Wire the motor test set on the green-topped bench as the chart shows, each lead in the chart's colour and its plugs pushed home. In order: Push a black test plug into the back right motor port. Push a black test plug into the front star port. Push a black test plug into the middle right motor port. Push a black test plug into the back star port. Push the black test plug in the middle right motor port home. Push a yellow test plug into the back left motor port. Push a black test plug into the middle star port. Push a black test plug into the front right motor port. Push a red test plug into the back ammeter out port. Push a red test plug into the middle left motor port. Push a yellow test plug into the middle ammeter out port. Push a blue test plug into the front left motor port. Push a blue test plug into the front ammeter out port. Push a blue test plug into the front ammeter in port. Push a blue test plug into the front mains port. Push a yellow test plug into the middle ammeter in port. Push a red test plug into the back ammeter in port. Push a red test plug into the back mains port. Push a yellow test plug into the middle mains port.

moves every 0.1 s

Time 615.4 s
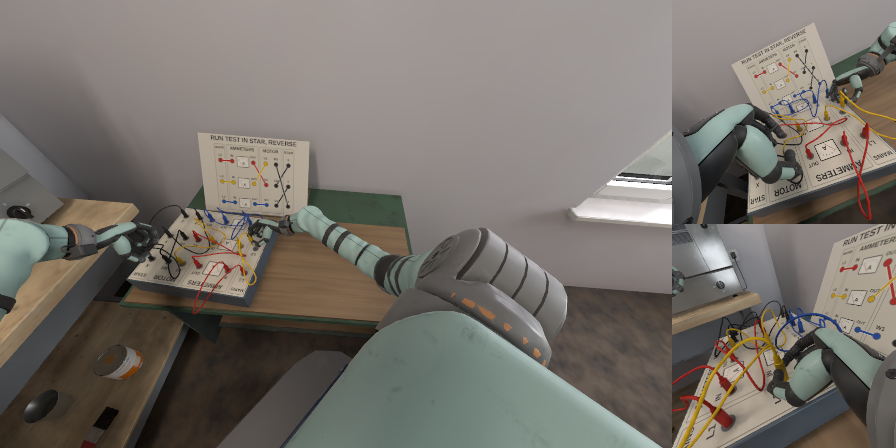C549 R443646354435550442433499575002t516527590i515547592m506538553e543619314 L401617325538593502504500400011t514478590i514443592m506464562e401583229 E454546

R501501500504500508500
R501503500504501511500
R500503499504500510500
R500502498503500508500
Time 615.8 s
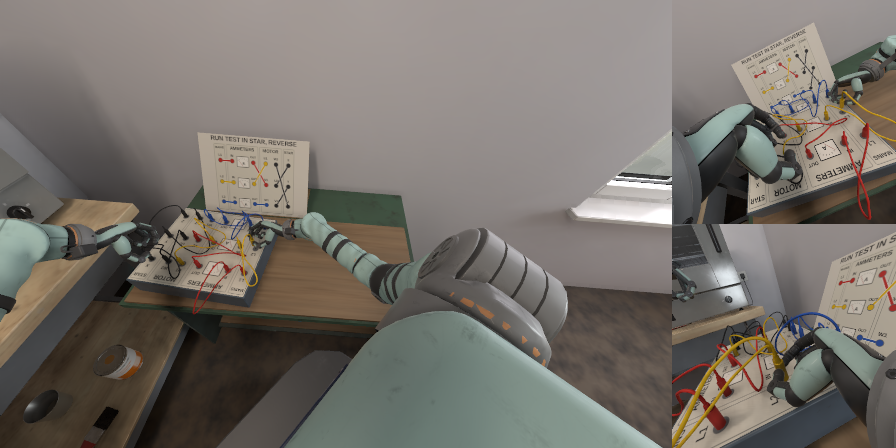C549 R443648354428543445434485574002t516527590i516547592m506538553e540622309 L401617325538593502504500400011t514478590i514443592m506464562e401583229 E454546

Rt500505497i501495497
Rt500504498i500496498
hold
hold
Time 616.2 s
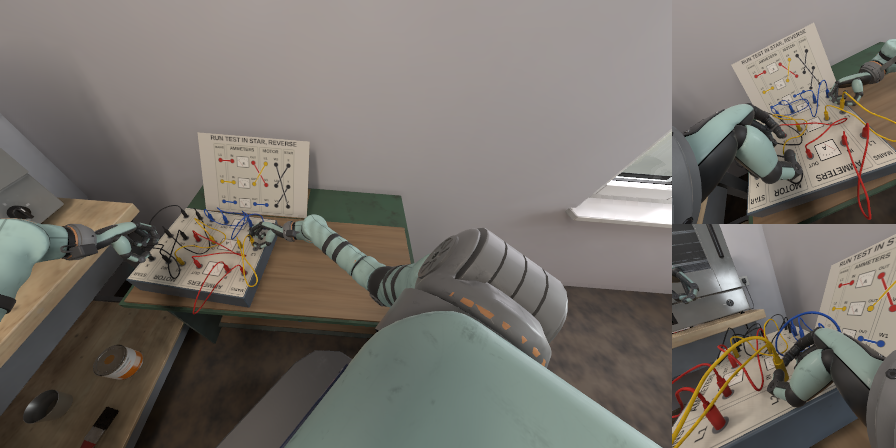C549 R443648354427542446435484574003t516527590i515547592m506538553e539622308 L401617325538593502504500400011t514478590i514443592m506464562e401583229 E454546

R501498500498500496500
R501498500496500492500
R501498500497500494500
hold
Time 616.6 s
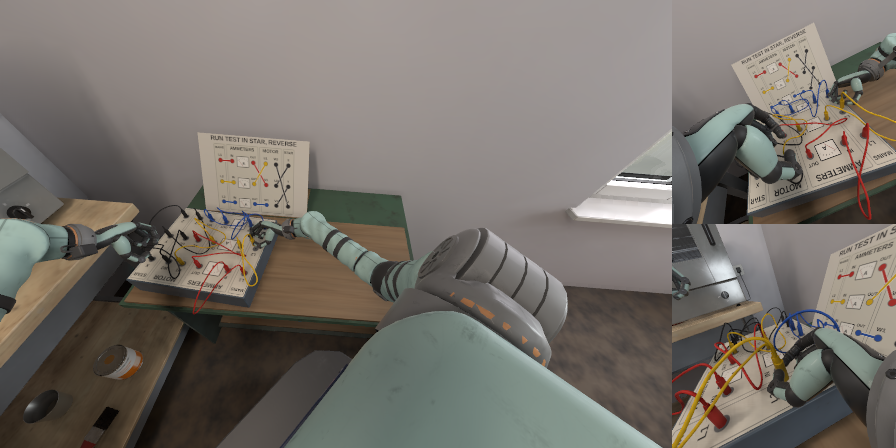C549 R443648354431545444434492575003t516527590i515547592m506538553e541621311 L401617325538593502504500400011t514478590i514443592m506464562e401583229 E454546

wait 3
R500499498
hold
R500498498
hold
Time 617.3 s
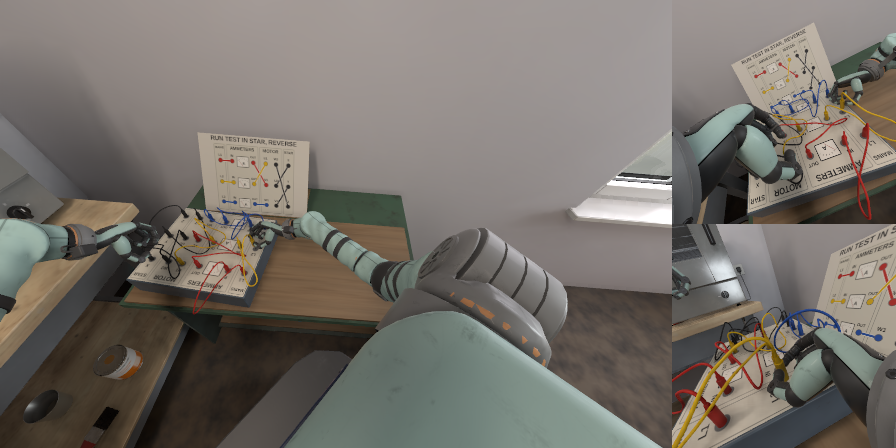C549 R443648354431545444434492575003t516527590i515547592m506538553e541621311 L401617325538593502504500400011t514478590i514443592m506464562e401583229 E454546

hold
R500499499499500499500
R500500499498500499500
R500502499
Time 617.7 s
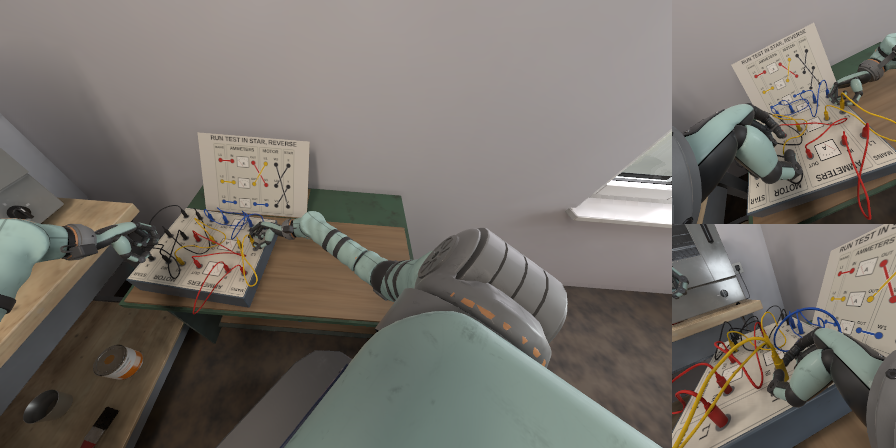C549 R443649354431545443434494575003t516527590i515547592m506538553e541621311 L401617325538593502504500400011t514478590i514443592m506464562e401583229 E454546

R500503499499500500500
R500503499
R500502499
hold
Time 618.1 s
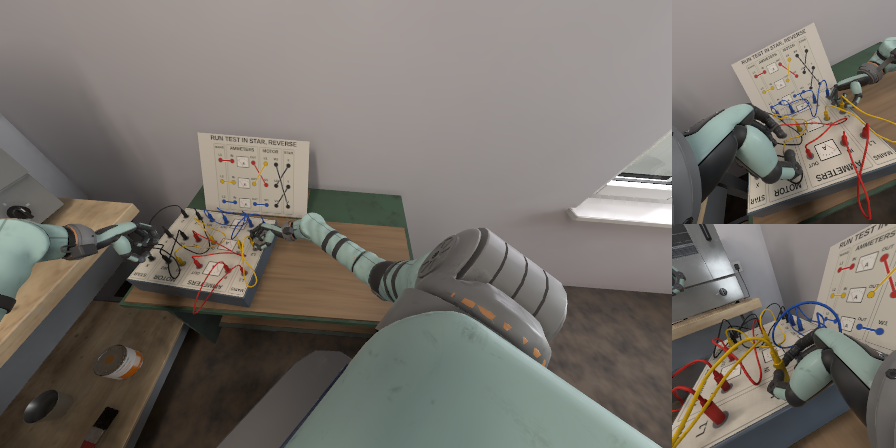C549 R443650354431544443434494575003t516527590i515547592m506538553e539621311 L401617325538593502504500400011t514478590i514443592m506464562e401583229 E454546

hold
R501501499t499505498i501495498
R501503499t500508497i502492496
R501504498t500509496i502491495
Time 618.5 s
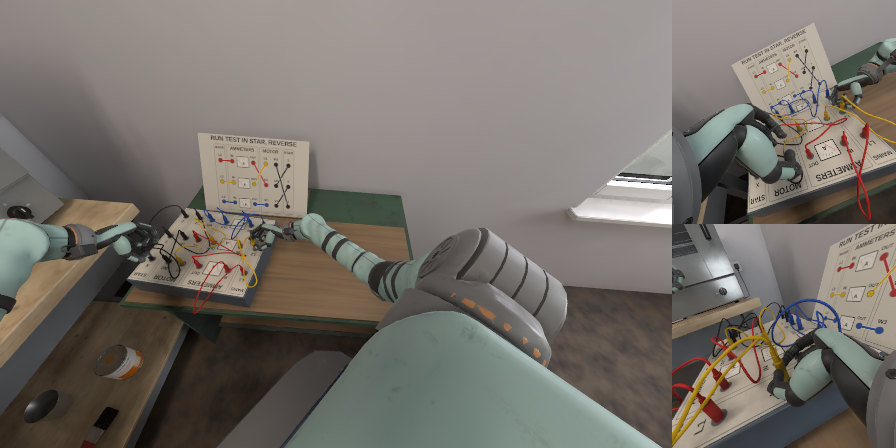C549 R443651354431544443434494575002t516527590i516547591m506538553e539621311 L401617325538593502504500400011t514478590i514443592m506464562e401583230 E454546

R501504498t500511495i502490494
R500503499t500513494i501488493
R500503499t500514492i502486491
Rt501516491i504485490
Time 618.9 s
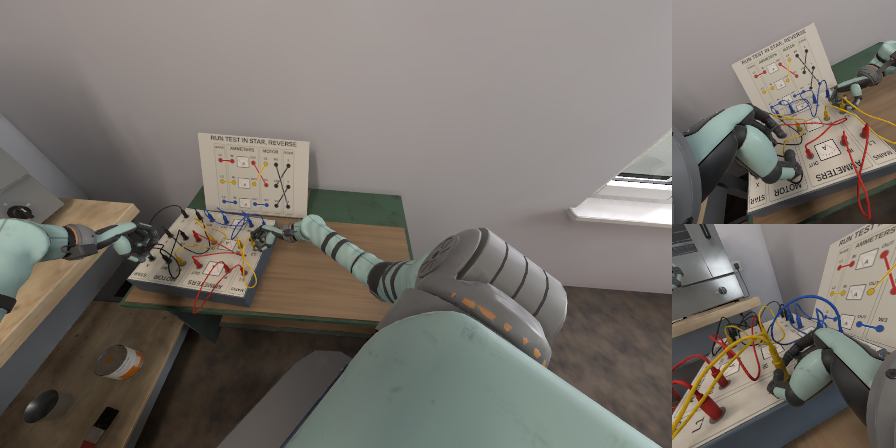C549 R443652354431544443434494575002t516528590i516547592m506538553e538621311 L401617325538593502504500400011t514478590i514443592m506464562e401583230 E454546

Rt501518490i504483488
hold
hold
Rt500512494i503488493
R500500498t500503499i501497499
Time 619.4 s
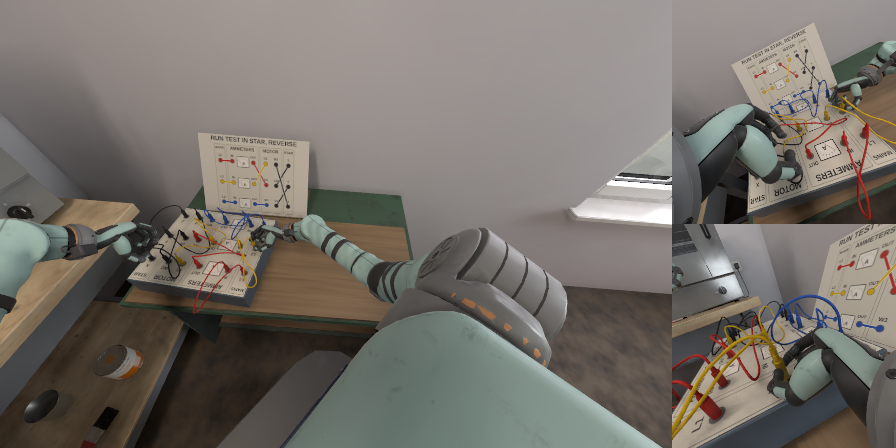C549 R443652354431544443434494575002t517528590i515547592m506538553e538621311 L401617325538593502504500400011t514478590i514443592m506464562e401583230 E454546

R500499498t500499500i500501500
R500498498t500498500
R500495498t500497500i500502500
R500491498t500497500i500502500
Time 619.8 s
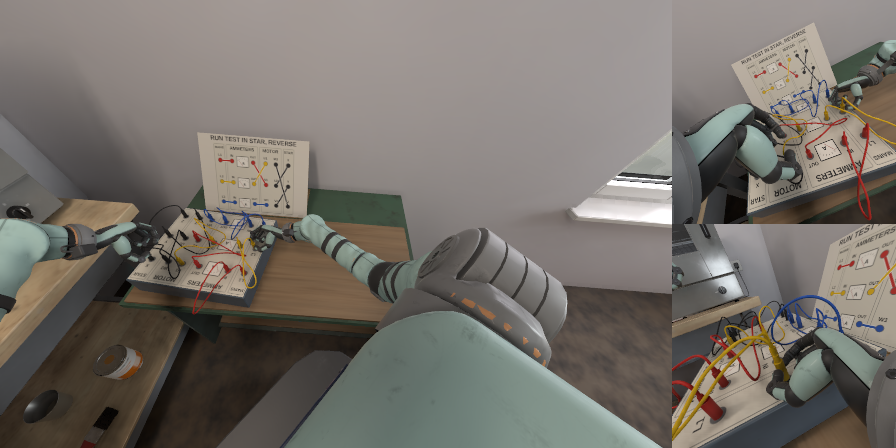C549 R443652354431544443434495575005t517526590i515549592m506538553e539621310 L401617325538593501504500400011t514478590i514443592m506464562e401583229 E454546

R500488498t500497500i500503500
R501489498t499499500i499504500m500499502
R501491498t499501501m500500505
R501493499m500499506
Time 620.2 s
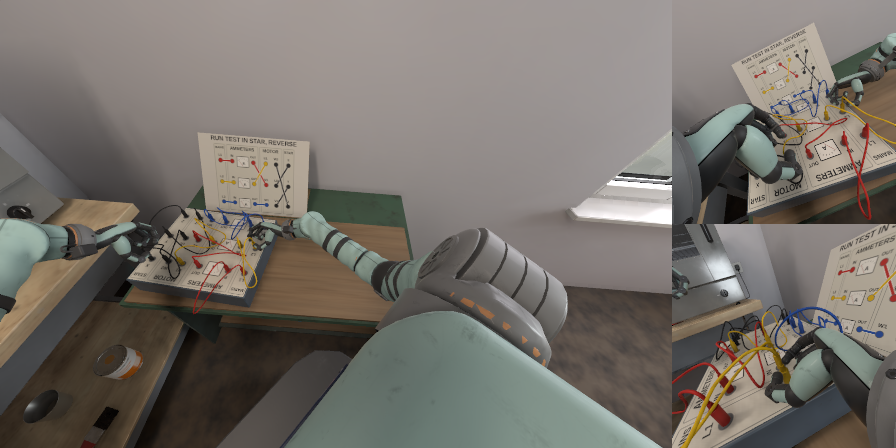C549 R443648353431544443434494575009t516524590i515553592m506537555e541621311 L401617325538593502504500400011t514478590i514443592m506464562e401583229 E454546

R501495499t499502500m500499506
Rm499500505
hold
hold
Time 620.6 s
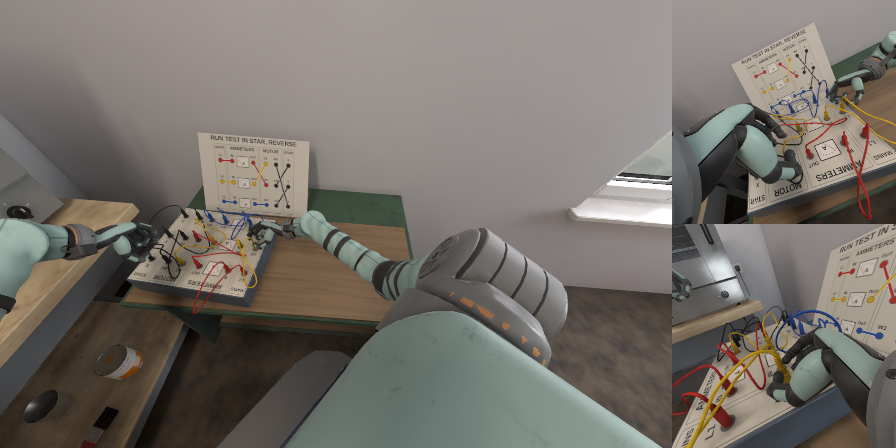C549 R443647353431544443434495575007t515525590i515553592m505537561e542621311 L401617325538593502504500400011t514478590i514443592m506464562e401583229 E454546

R500500499t500504500i501495500m500500501
R500501499
Ri501495500
hold
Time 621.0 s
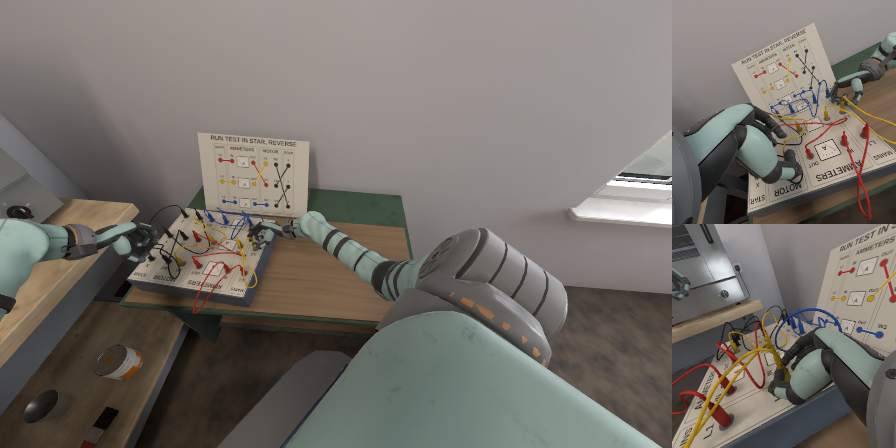C549 R443648353431544443434494575001t515529590i516549592m505536562e541621311 L401617325538593502504500400011t514478590i514443592m506464562e401583229 E454546

R501499499t500502500
hold
R500501499t500499500i500498499
R500502499t500503498i501493497m500500498
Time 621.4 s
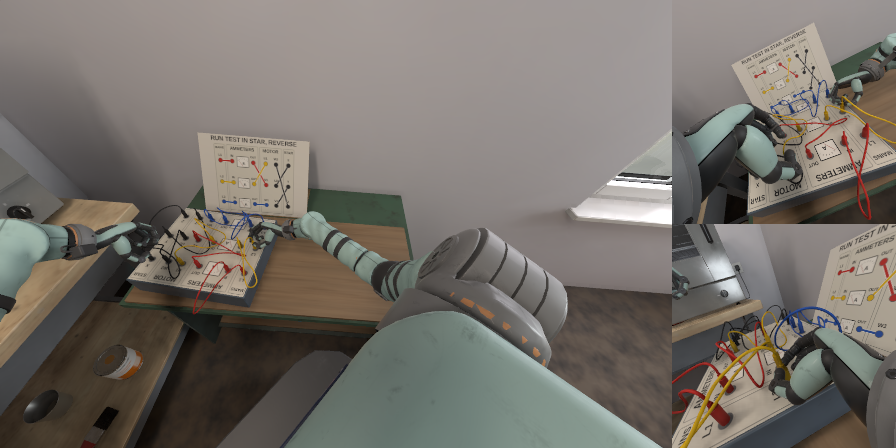C549 R443649354431544443434494575000t516529590i516547592m505536562e541621311 L401617325538593502504500400011t514478590i514443592m506464562e401583229 E454546

R500502499t500504498m500500497
R499503498t500505497i501494497
R499505498m500500497
R499506498
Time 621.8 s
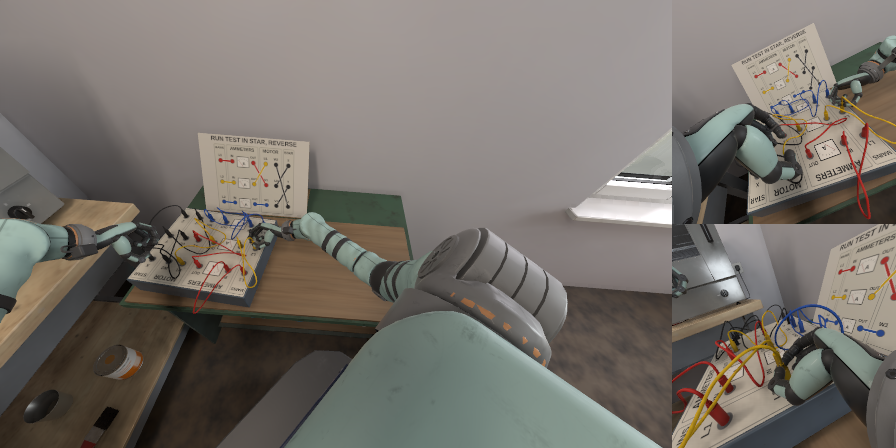C549 R442649354431544443434494575000t517530589i516546591m505537558e540621311 L401617325538593502504500400011t514478590i514443592m506464562e400583230 E454546

R500506498m500500497
R500507498i500494497
Rt498506498m500500497
R500504498t499506498i501493497
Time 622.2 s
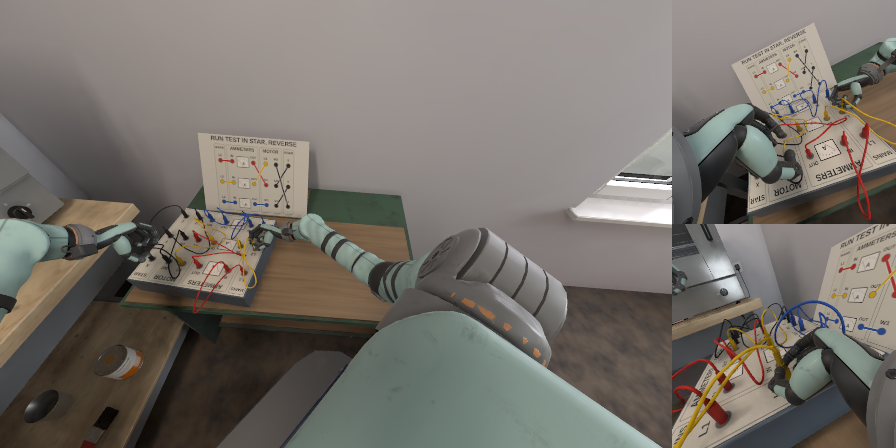C549 R442650354431544443434494575000t517530589i516546591m505537555e539621311 L401617325538593502504500400011t514478590i514443592m506464562e401583230 E454546

Rm500500498
Rm500501498
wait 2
R500499500500500500500
hold
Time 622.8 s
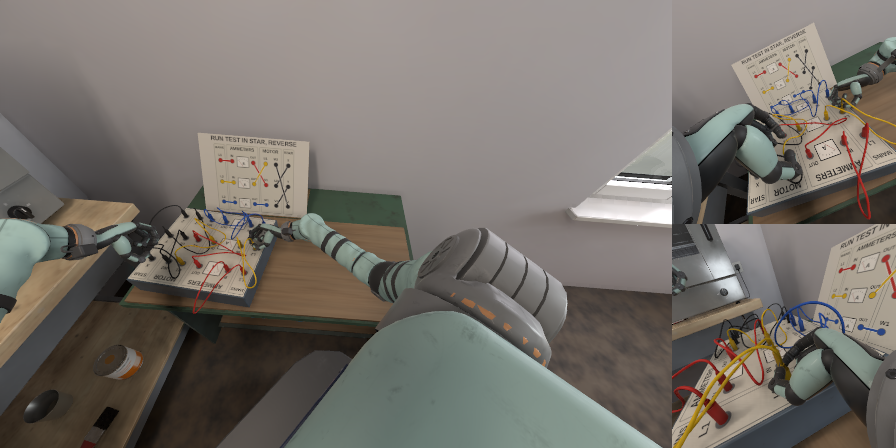C549 R442650354431544443434494575000t516530589i516545591m505538553e539621311 L401617325538593502504500400011t514478590i514443592m506464562e401583230 E454546

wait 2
R500498499
hold
Rt499507498i501493496
hold
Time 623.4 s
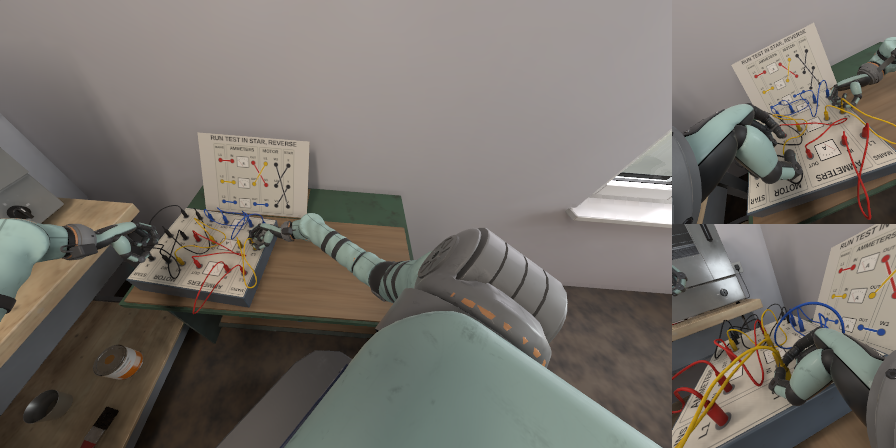C549 R442650353431544443434494575000t516530589i516545591m505538553e539621311 L401617325538593502504500400011t514478590i514443592m506464562e400583230 E454546

hold
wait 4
R500502498 L501494491t500505500i500495500
R501505497t499500500i500501499m500499502 L501489483i499495500
R501505497t498493500i498512500m500499503 L501487480
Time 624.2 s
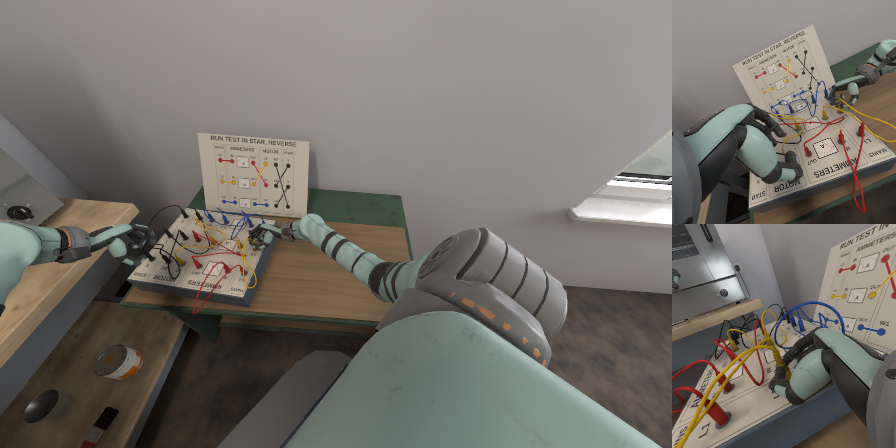C549 R442650353431544443434494575000t516531589i516545591m505537553e539621311 L401615321537593502504500400016t514481590i514440592m506463562e398584226 E454546

Rt497487501i498516500m500499508 L501487481
Rt497487503i498516501m500500505 L501488482t500501500
R501498501t499491502i499508500m500500505 L502487482
R510492505t500497500i500502500m500500503 L502487481
